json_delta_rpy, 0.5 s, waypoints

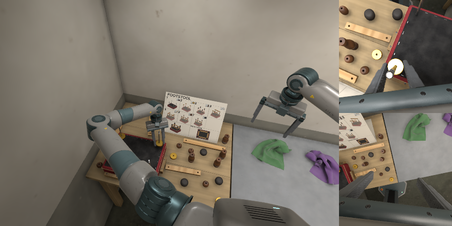R 603 31 516, 0 0 -100, 0 -100 0, 128. L 445 517 124, -21 -26 -94, -78 62 0, 46. Base. Camera -55 121 1176, 54 35 -76, 57 -82 3

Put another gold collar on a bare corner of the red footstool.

{"right": {"position": {"x": 0.0, "y": -0.1, "z": 0.1}}, "left": {"position": {"x": 0.0, "y": -0.1, "z": -21.9}, "rotation": {"roll": -0.1, "pitch": -0.4, "yaw": 0.0}, "grip": 0.47}, "base": {"forward": 0.1, "left": -0.1, "turn_left": 0.0}}
